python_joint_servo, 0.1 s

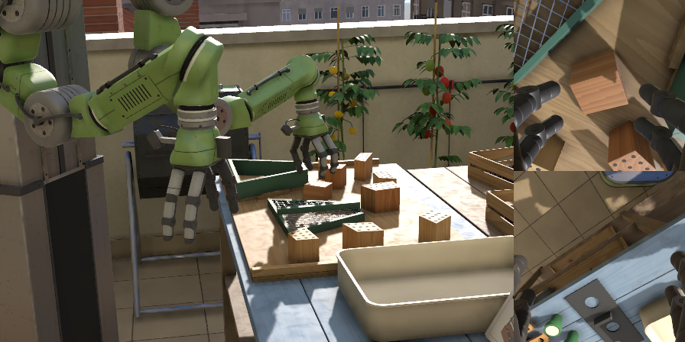R joints 6 -46 96 67 109 161 13, 397 -230 229, 0 0 -100, 0 100 0, 126, tips 18 -74 147, 18 74 147, -18 74 147, -18 -74 147. L joints 63 -7 38 78 55 -132 -41, 293 556 93, 12 2 -99, -87 48 -10, 72, tips 18 44 146, 18 -44 146, -18 -44 146, -18 43 146. Torso joints 784. Base. Camera 950 -1197 613, -41 87 -27, 91 42 -3
right.servo_j([0.105, -0.810, 1.680, 1.175, 1.896, 2.807, 0.221])
right.gripper.move(0.126)
right.move_thumb(0.018, -0.074, 0.147)
right.move_index(0.018, 0.074, 0.147)
right.move_middle(-0.018, 0.074, 0.147)
right.move_ring(-0.018, -0.074, 0.147)
left.servo_j([1.098, -0.123, 0.666, 1.359, 0.954, -2.309, -0.716])
left.gripper.move(0.072)
left.move_thumb(0.018, 0.044, 0.146)
left.move_index(0.018, -0.044, 0.146)
left.move_middle(-0.018, -0.044, 0.146)
left.move_ring(-0.018, 0.043, 0.146)
torso.move(0.784)
base.move(0.000, 0.000, 0.000)

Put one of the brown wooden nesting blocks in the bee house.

left.servo_j([1.179, -0.119, 0.617, 1.405, 1.056, -2.291, -1.116])
left.move_thumb(0.018, 0.043, 0.146)
left.move_middle(-0.018, -0.043, 0.146)
